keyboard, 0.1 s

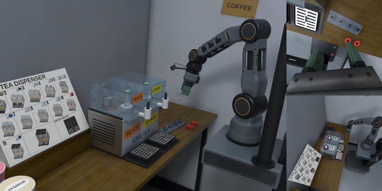R 248 490 1518, -24 97 1, 8 1 100, 58. Base. Camera 733, 2 33 94, 100 -6 0

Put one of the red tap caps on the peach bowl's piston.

> d12 f12 w13 q4 j2
